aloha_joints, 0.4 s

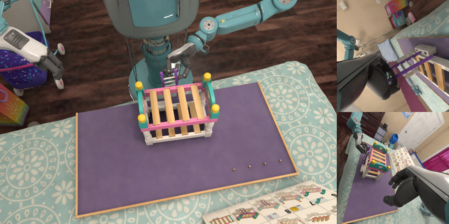R joints 81 69 -41 101 104 -88 -22, 482 -334 385, 0 0 -100, 58 82 0, 34, tips 15 22 125, 24 71 125, 6 71 125. L joints 63 47 -93 130 -21 -32 -3, 450 22 189, 92 -26 -31, 28 96 3, 0, tips 17 -36 106, 19 -55 108, 6 -44 65. Torso joints 243. Base. Camera 916 -65 876, -45 5 -89, 18 98 -3
[1.092, 0.826, -1.624, 2.268, -0.367, -0.558, -0.057, 0.00, 0.017, -0.036, 0.106, 0.019, -0.055, 0.108, 0.006, -0.044, 0.065, 1.419, 1.201, -0.715, 1.756, 1.815, -1.534, -0.388, 0.35, 0.015, 0.022, 0.125, 0.024, 0.071, 0.125, 0.006, 0.071, 0.125, 0.243, 0.000, 0.000, 0.000]

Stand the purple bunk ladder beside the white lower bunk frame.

[1.099, 0.666, -1.623, 2.156, -0.330, -0.602, -0.080, 0.00, 0.018, -0.039, 0.105, 0.019, -0.051, 0.105, 0.006, -0.045, 0.065, 1.418, 1.202, -0.714, 1.756, 1.816, -1.532, -0.389, 0.36, 0.015, 0.022, 0.125, 0.024, 0.071, 0.125, 0.006, 0.071, 0.125, 0.243, 0.000, 0.000, 0.000]
